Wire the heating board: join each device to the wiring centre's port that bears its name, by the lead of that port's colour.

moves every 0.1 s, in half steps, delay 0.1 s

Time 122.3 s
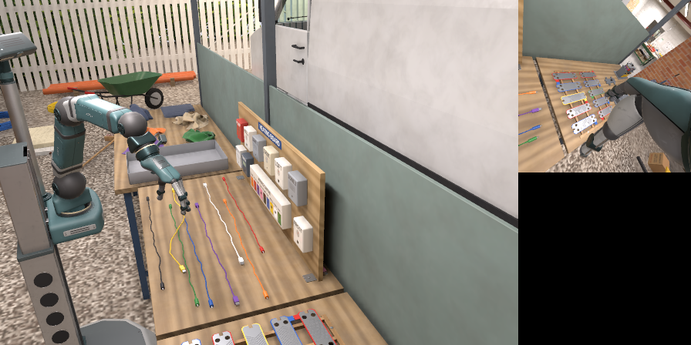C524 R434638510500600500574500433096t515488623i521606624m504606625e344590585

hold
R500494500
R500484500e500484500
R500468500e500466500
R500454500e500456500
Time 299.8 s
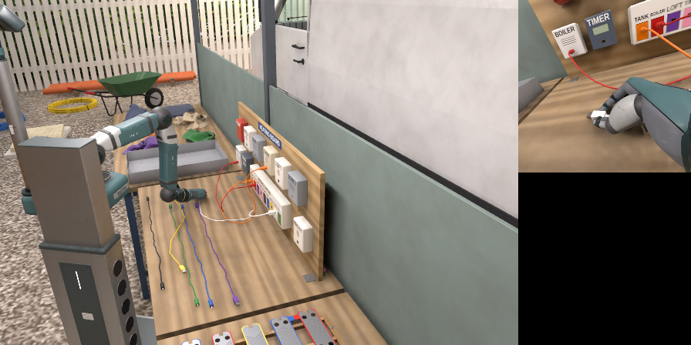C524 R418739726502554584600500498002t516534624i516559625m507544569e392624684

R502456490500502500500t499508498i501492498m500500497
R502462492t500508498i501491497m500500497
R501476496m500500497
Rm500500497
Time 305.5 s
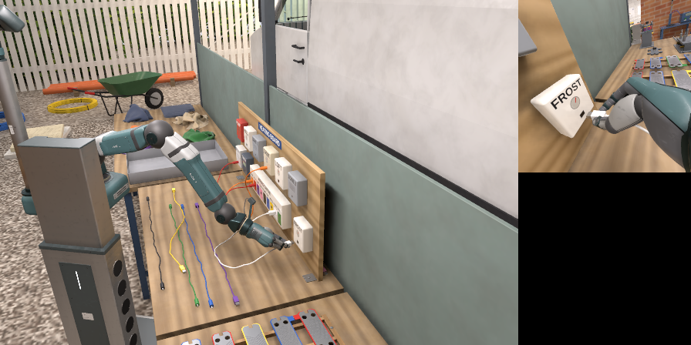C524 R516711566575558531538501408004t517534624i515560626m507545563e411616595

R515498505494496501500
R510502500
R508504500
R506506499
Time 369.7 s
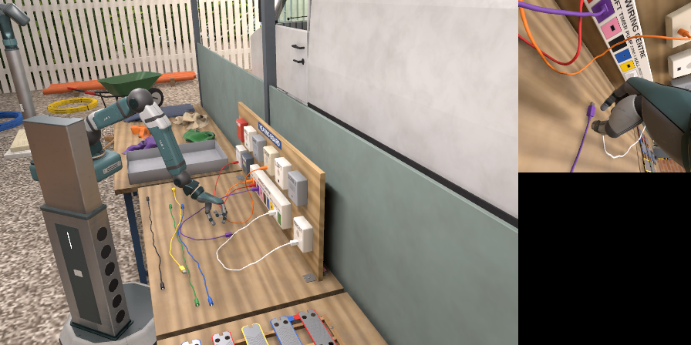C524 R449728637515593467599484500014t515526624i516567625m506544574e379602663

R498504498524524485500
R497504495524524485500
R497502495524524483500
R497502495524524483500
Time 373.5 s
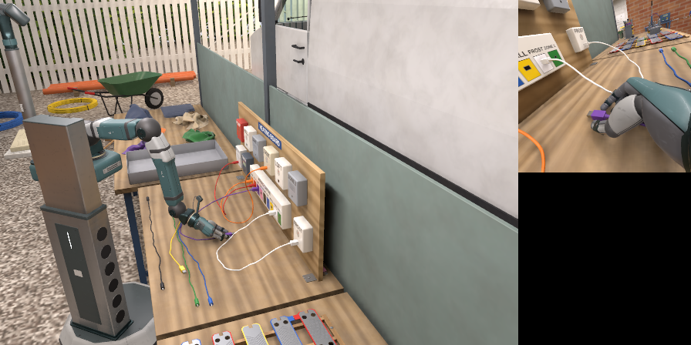C524 R457741632580555525530500405013t516527624i516567625m506544574e385630654

Rt500515496i501488497
Rt501515496i502487497m500500497
R500492500t500509497i501491498m500500497
R500484500t500503499i500496499m500500497
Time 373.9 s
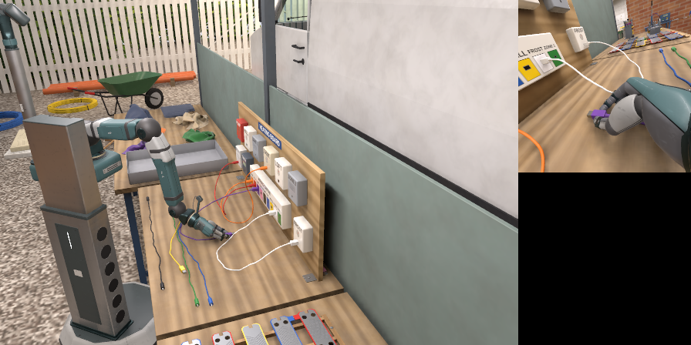C524 R457741632580555525530500405003t516535623i516561624m506544570e385629654

R496470499t500501500i500498500m500500497
R492458498m500500497
R491454496t500504500i500497500m500500497
R492460498i500496499m500500497
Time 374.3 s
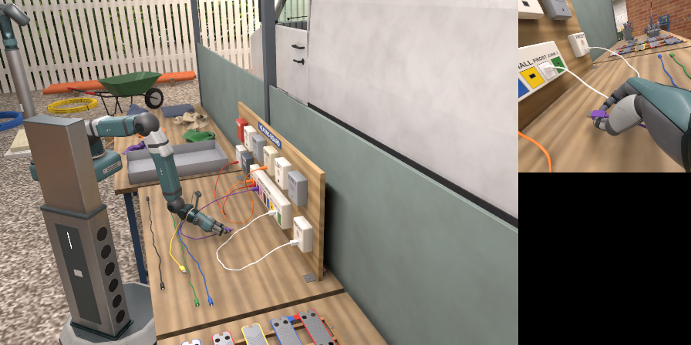C524 R456733631580555525530500405004t516534623i516562624m506544567e384622654

R496478499500500500500t500505499i500495499m500500497
R498492500t501506499i501494499
Rm500501498
Ri501494498
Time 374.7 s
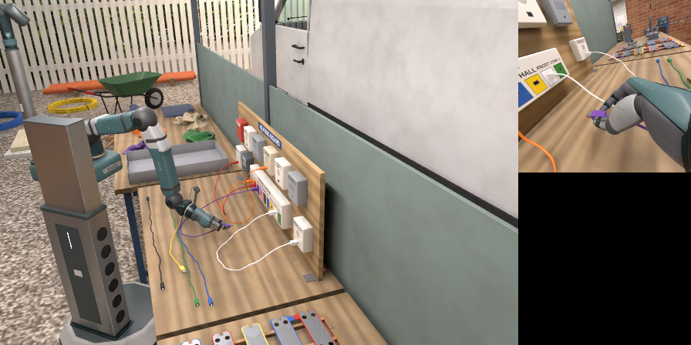C524 R455730631580555525529500404003t516534624i516561625m507544564e383619655

R504494499t501507498i501493498
R518470494t500507498
R534442487
R550428476502500502500
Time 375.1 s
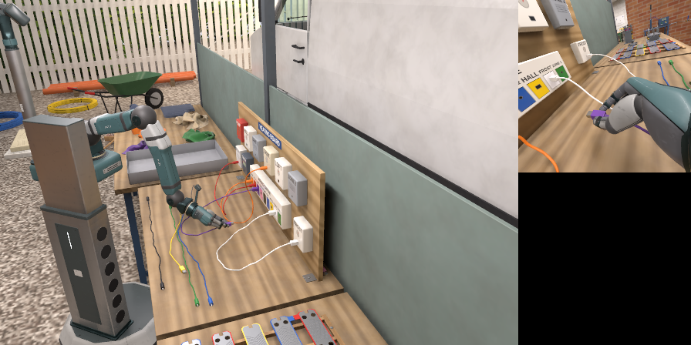C524 R459724630580555525530500404004t516535624i516561625m507545563e382614655

R562426466501500506500
R568426461501500506500
R564424460501500506500t501508498i501492498
R558422459t501507498i501493498
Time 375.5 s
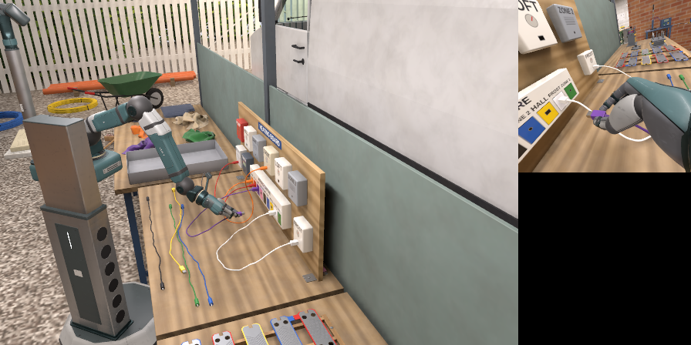C524 R472709622578558525530502404003t516535624i516561625m507545563e379606656

R556418459500500502500
R555418461498500500500
R555416463
R555418465498500500500
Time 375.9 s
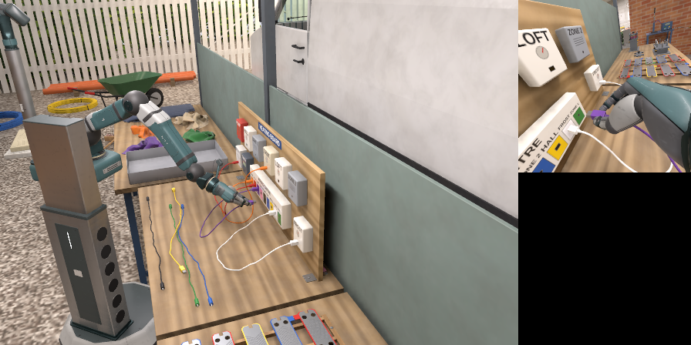C524 R483693615577559524529501404003t516535624i516561625m507545563e377602656

R554418469498500498500
R551428474498500498500i501492498
R549440480t501509497i501490497
R547456490500498500500t501507498i501492498
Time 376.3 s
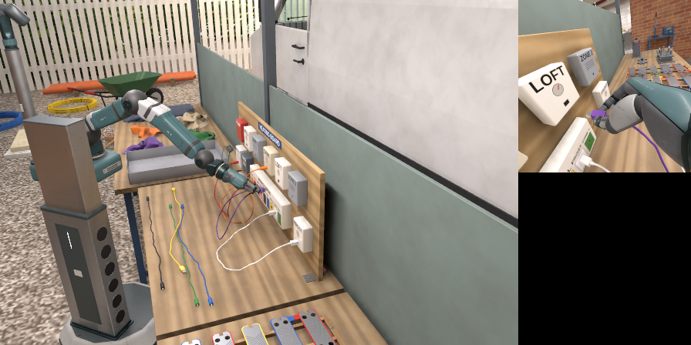C524 R496676609578558524529500404003t516535624i516561625m507545563e377602656

R542472497i501493498
R524488501t501506498
R508496500
R500498500498500500500
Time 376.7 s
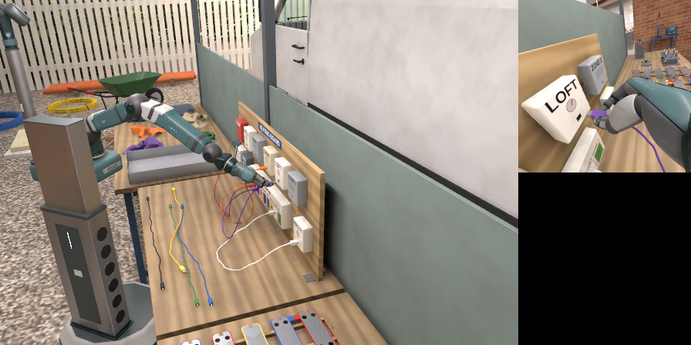C524 R502672609577558525530500405003t516535624i516561625m507545563e378606656

R498500500
hold
hold
hold
R509494514497494505500
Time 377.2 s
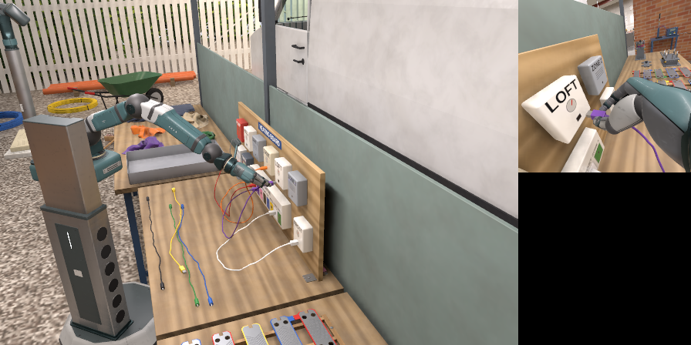C524 R501672609577558525530500405004t516534624i516561625m507545563e378606656

R517490526493490513500
R514496519496492511500
R509502506
R506504499
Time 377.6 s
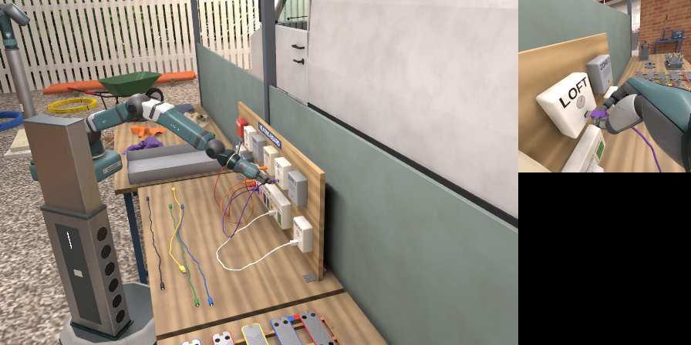C524 R504671612572564526535499406004t516534624i516561625m507545563e379606657

R506504499
R508504500
R508500502
R507498504500498500500
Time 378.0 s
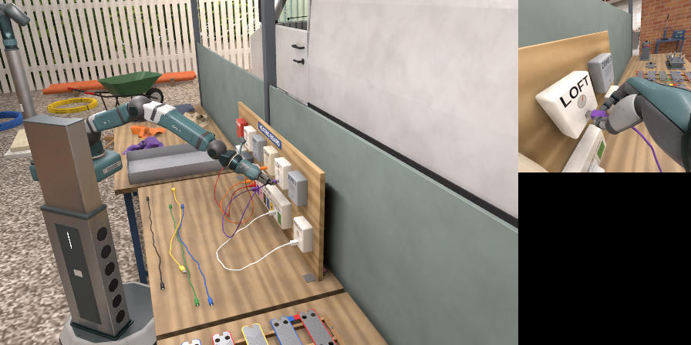C524 R505672612572564527535499406004t516534624i516561625m507545563e380608657

R507498506t501507498i501492497
R507500508t501509498i501490497
R509500508t502511497i502488496
Rt502513496i502487495
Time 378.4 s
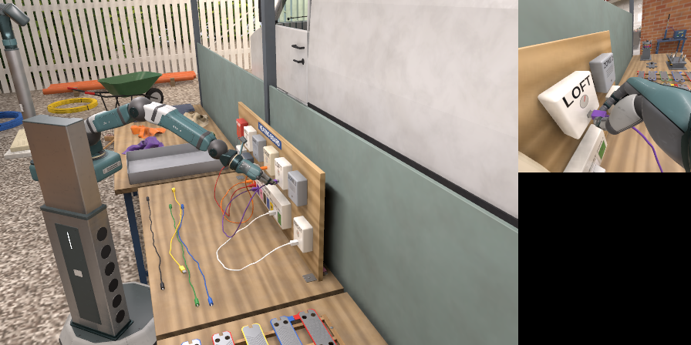C524 R506672613572564527536499407003t515535624i516561625m507545563e381609658

Rt503514496i503485495
Rt503516495i503483494
hold
hold
